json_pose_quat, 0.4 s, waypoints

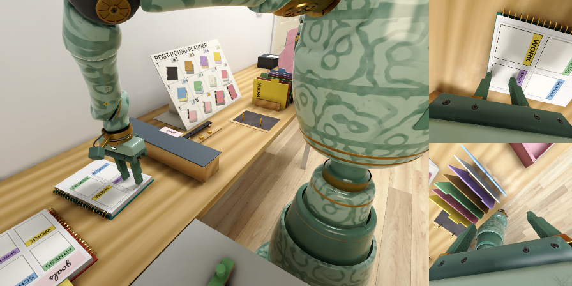R 465 -232 998, 0 0 -100, 0 -100 0, 110. L 210 576 814, -3 -4 -100, 78 62 -5, 38. Base. Camera -336 580 1232, 77 -35 -53, -42 -91 -1
{"right": {"position": [0.465, -0.232, 0.998], "rotation": [0.000, 1.000, 0.000, 0.000], "gripper": 0.110}, "left": {"position": [0.210, 0.576, 0.814], "rotation": [0.006, -0.436, -0.900, 0.024], "gripper": 0.038}, "base": [0.000, 0.000, 0.000]}

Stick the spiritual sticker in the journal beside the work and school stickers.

{"left": {"position": [0.222, 0.583, 0.805], "rotation": [0.002, -0.435, -0.900, 0.013]}}
